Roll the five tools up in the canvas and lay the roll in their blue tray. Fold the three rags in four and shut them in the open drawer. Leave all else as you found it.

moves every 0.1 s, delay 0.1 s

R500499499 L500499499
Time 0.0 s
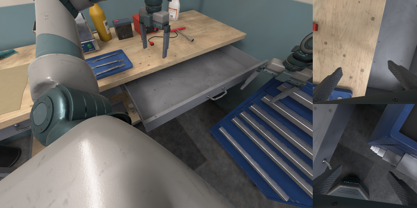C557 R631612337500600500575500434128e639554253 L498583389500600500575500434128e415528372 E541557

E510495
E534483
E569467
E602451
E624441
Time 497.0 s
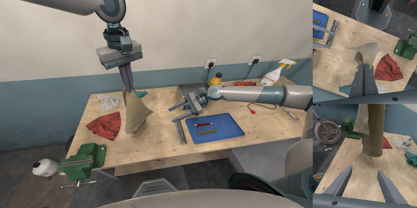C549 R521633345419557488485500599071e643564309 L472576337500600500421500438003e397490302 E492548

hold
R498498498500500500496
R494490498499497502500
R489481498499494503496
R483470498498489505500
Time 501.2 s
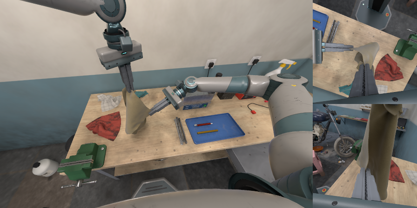C549 R490617336418543463459500591002e622568330 L472577337500600500421500438003e397490302 E492548

hold
R504495496501500496500 L498500494499495500500
R508490493501501493500 L496500490497491500500
R513483490501501489500e505462500 L494500484496486500500
R516480488501501486500e504453500 L493500481495483500500e497498497
R518476487502501484500 L492500479495481501500e497495493
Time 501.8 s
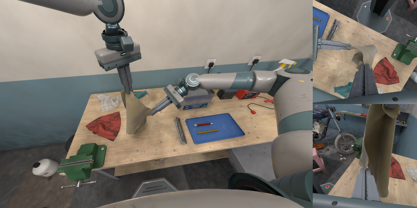C549 R493614334421550464460502592002e623563329 L471577334500600497428498431003e396490301 E492548

R520475486502501482500 L492501478494479501500e497495492
R521474486502501481500 L492501477494479501500
R521474485501501480500 L492500476494478501500
R520475484501501480500 L493501475493478501500
R519475483501501481500 L494501475493479501500
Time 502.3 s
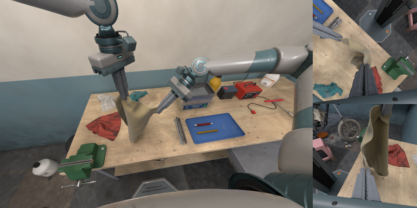C549 R501603329436569467463510592002e624540328 L468577326501599489452491413003e394486297 E492548

R517476483500501481500e489452495 L496501476493480502500
R515477482500501481500 L499501476493480502500
R514478480499501480500 L500501476493480503500
R514478477499501478500 L501501475492479504500
R513478476498501477500 L501502474492479504500
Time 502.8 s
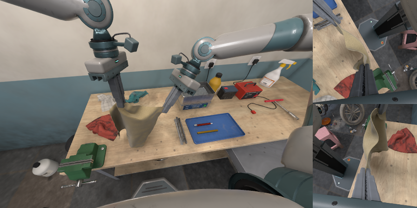C549 R509594322456584468469519593002e620520325 L468578316503598480480481404002e394484294 E492548

R513478475498501476500e464454499 L501503472491478505500
R512479474497500476500e461456499 L501503473492478505500
R511479474497500477500e460459498 L502502473491479505500
R511481475497500478500e461465499 L502502475492480505500
R510483478497501480500e464471499 L502502478493482505500
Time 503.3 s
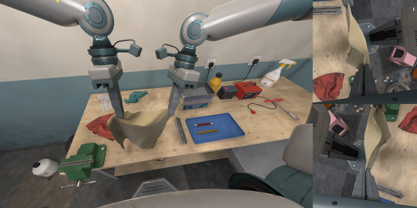C549 R514585312486593466479531593002e606501324 L468579306504595469511469406002e396480292 E492548

R508486482497501483500e469477499 L501502481494485504500
R507489486498501487500 L502501485495488503500
R504493490498500492500 L501500490
hold
R501498497
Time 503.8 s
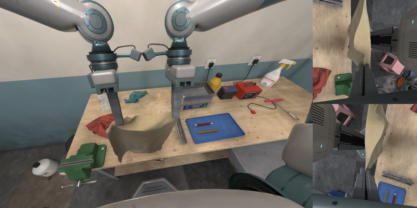C549 R517580306504593463486537592002e595491323 L469580299505593463530463412002e398478291 E492548

hold
hold
hold
hold
hold
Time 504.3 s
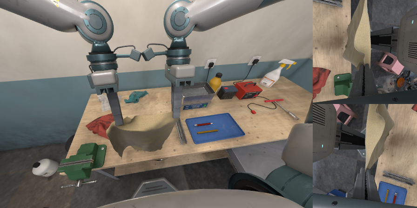C549 R517580306505593462486538592002e594491323 L469580299506593463530463412002e398478291 E492548

hold
hold
R501500499 L501500498
hold
hold
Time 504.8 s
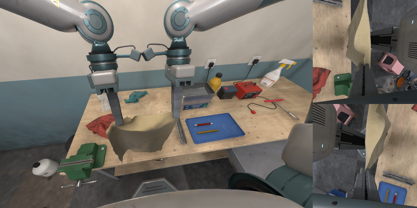C549 R517580306505593463486538592002e594491323 L469580299506593463530463412002e398478291 E492548

R500500498 L500499499
L500499499
hold
hold
hold
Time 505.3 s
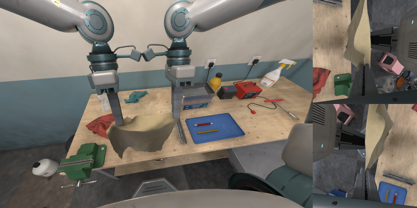C549 R517580306505593463486538592002e594491323 L469580299506593463530463412002e398478291 E492548

hold
hold
hold
hold
hold
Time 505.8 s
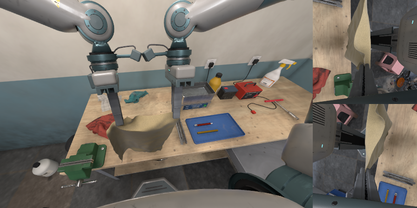C549 R517580306505593462486538592002e594491323 L469580299506593463530463412002e398478291 E492548

hold
hold
hold
hold
hold
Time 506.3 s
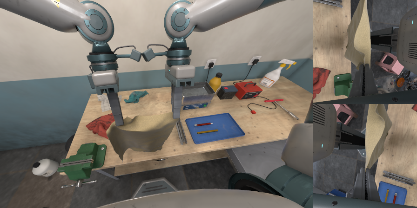C549 R517580306505593462486538592002e594491323 L469580299506593463530463412002e398478291 E492548

hold
hold
hold
hold
R500507506 L498508505
R499516514 L497517511
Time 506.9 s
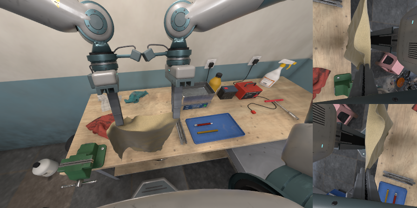C549 R517580306505593463486538592002e594491323 L469580299506593463530463412002e398478291 E492548

R499526522 L496526518
R498530527e491519518 L495530523
R497531528e490518517 L495531524
R496530527 L495530523
R496529525 L496529522
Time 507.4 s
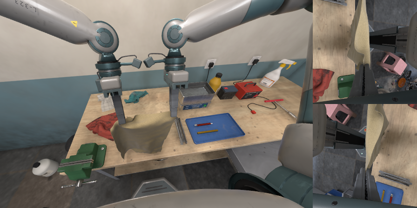C549 R517590315505592462486539591002e592498329 L468590306506592462530462412002e399484298 E492548

R496528525 L496528522501499501500
R496528525 L497528523
R496528526e488519514 L497528524
R496528526502500500500e488518513 L497528525501499500500
R496528526e488519513 L496528525
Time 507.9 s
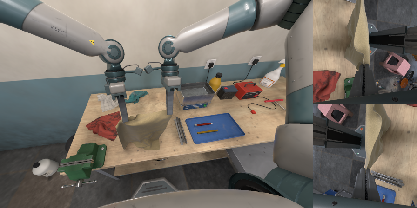C549 R515602326505592462486538591002e588506336 L466602316505593462531463412002e401492306 E492548

R496527526e489521513 L495527524502499500500
R496528526e489522513 L495527524
R496528526 L496527524502499501500
R496528527502500500500 L496528525
R496528527 L496528526
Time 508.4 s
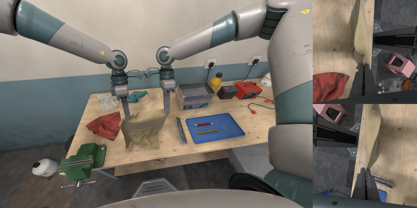C549 R514614337505593463486537592002e584514340 L465614327505593464531464412002e403501313 E492548

R496527527 L496528526502499500500
R496527526e487522511 L496528525
R496527526502501500500e486522510 L496528525502499501500
R496528526e485523510 L496527525
R496528526e490531510 L496527525502499501500
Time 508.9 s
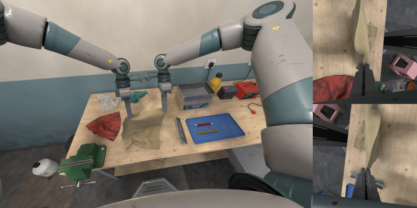C549 R512626349505593464486536592002e579523345 L463626338505593465533465412002e406511320 E492548

R496528526502500501500e492538511 L496528525
R496528526 L496529526502498500500
R496529526 L496529526502498501500
R496529526502500500500 L496529525502498501500e505535513
R496529525503500500500 L496529525502498501500e502540512
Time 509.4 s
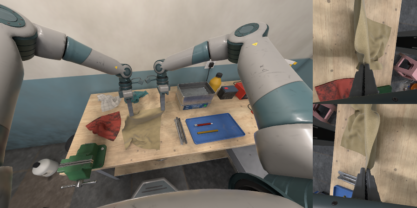C549 R510638360504594466486535593002e576536348 L461638349505594466534467412002e409522325 E492548

R496528525 L496529525502498501500e502541511
R496529525503500500500 L495529525503498501500e506536510
R496528526503500500500 L496529526503498501500e506538509
R496528526503500500500 L496528526503498501500e505540508
R496528526503500501500 L496528526503498501500
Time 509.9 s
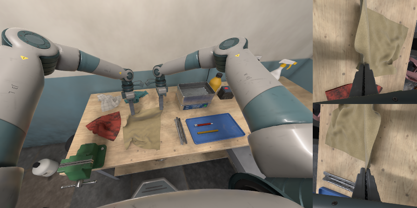C549 R509650371504595468486532594002e569546350 L460651360504595469537469412002e411536329 E492548

R496527527503500501500 L496527527
R496527527503500501500 L496526527503499501500e512539506
R496526530504501500500 L496525530504499501500
R495526531504501500500 L496525531505499501500
R495524531504500500500e468529497 L495523531
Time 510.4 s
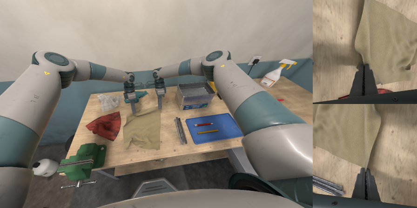C549 R507662383503596471486529595002e561558351 L458662372504596472539472412002e414551332 E492548

R496521526504500500500 L496520527504500500500
R498513518 L497512518
hold
hold
R500499498
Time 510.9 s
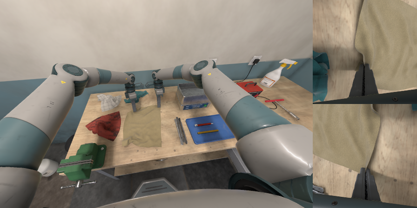C549 R506670393503597475486525596002e553566350 L457669382504597475539476411002e419561332 E492548

hold
hold
hold
R496499498 L495500498503499501500
R492499497 L491500496505497502500
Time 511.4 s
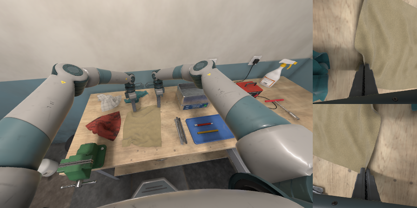C549 R505670393503597475486525596002e552566350 L457669382504597476539476411002e419561333 E492548

R487500497 L486501494508495502500
R484500496501500500500 L484501493509494502500e477489495
R485500496 L484501494508494502500e478491494
R487499497 L487500494507496502500e480496495
L492500496504497501500
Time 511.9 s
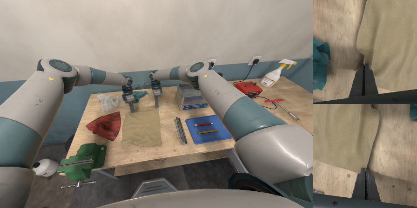C549 R501671393503597476486525596002e548568350 L452671381502599486545486412002e411555331 E492548

R497499498
hold
hold
L500499498
L500499498
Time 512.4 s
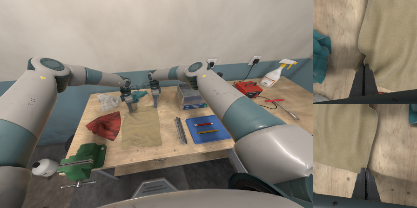C549 R499670392503597476486524596002e547567350 L450670380502599489547490413002e408554330 E492548

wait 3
R501499499
hold
hold
R501499500500500500510 L500499500501500500510
R501498501500500500517 L499499502501500500516
R500498503 L498499504
R500498504500500500509 L497498506500500500509
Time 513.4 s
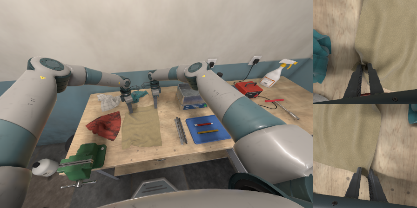C549 R499670393503597476486525596019e547568350 L449670380502599490547490412018e408554330 E492548

R499498504 L497498506
R500498504500500500509 L497498507500500500510
R500497504 L497498506
R500496505501500500506 L498498505500500501505
R500493504 L497495504
